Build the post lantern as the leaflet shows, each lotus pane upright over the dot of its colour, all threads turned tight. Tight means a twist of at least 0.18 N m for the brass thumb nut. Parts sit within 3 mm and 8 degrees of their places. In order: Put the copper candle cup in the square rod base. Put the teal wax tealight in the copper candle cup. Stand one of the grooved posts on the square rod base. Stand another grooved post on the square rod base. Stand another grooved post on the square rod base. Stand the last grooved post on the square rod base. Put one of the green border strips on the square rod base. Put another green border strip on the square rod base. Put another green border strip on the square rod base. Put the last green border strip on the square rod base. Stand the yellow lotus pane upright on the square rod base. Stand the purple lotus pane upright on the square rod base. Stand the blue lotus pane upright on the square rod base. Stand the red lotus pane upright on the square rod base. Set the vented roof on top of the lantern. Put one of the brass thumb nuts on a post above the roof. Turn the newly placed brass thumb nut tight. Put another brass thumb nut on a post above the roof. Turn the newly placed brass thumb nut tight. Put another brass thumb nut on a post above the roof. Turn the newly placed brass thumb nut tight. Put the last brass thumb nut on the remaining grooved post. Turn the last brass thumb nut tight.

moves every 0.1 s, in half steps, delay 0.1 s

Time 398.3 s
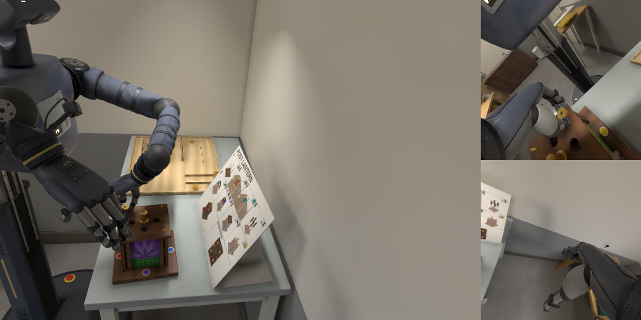C530 R447601353500600500596500473096t515488623i521606624m504606625r487607622l472604602e361587320 L428663441500600499599500489018t516470624i524438625m506436625r490459556l478459551e446611511

L498498499500464500500t499502500i500498500m500497500
L498500501501418502500t499503500i500497500m500496500e500512570
L501500502501398502500t499503500i500497500m500496500
L499500502500394500500i500497500
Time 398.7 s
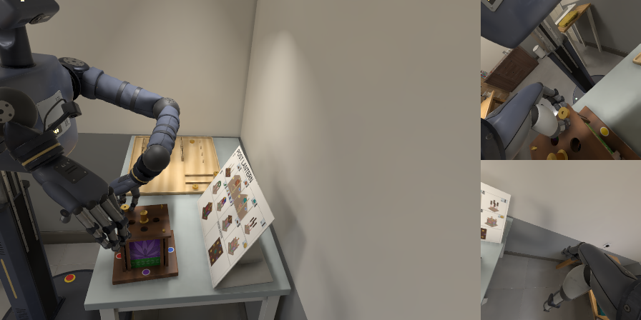C530 R447601353500600500596500473096t515488623i521606624m504606625r487607622l472604602e361587320 L428663440500600500600500509024t516473624i524435625m506433625r491460558l478460552e445611516

L498500501500394500500i500497500r500501502l501501503e486502590
L498498501500396500500t499501500i499498500r499499505
L500498500498404501500r499500505
L498500501498410501500r500501503l500499504
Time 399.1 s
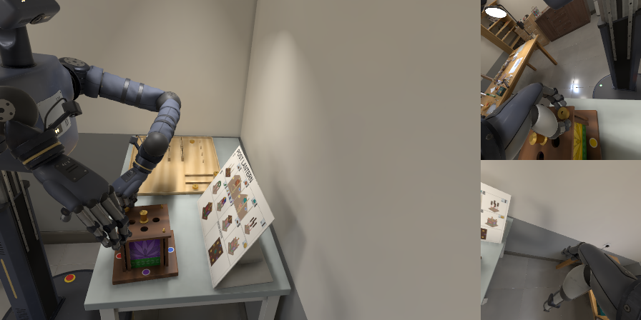C530 R447601353500600500596500473096t515488623i521606624m504606625r487607622l472604602e361587320 L428663440500600501564499577029t516475624i524431625m506431625r491460560l479461554e443612535

L498500501500410500500r500500502l500500503e473544538
L498500499500408500500r500500502l500500503e454602520
L500500500500402500500l500500502e454604499
L500500500500396500500r500500502
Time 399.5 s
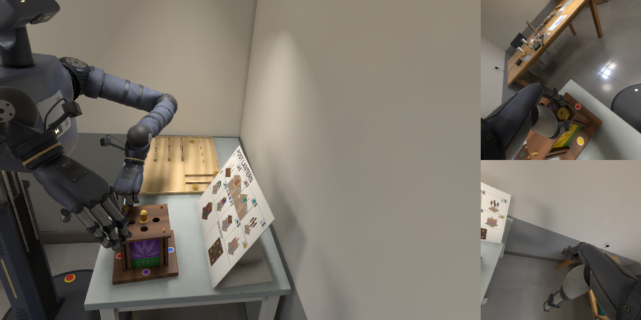C530 R447601353500600500596500473096t515488623i521606624m504606625r487607622l472604602e361587320 L428663440499600500501500600029t515476624i524431625m506431625r490460564l479461558e437621543

L499500498502394499500t500495500i500504500m500504500l500500501
L499500498502392499500
L500500500501412498500i500504500m500504500
L500500500501450498500t500499500i500499500m500499500
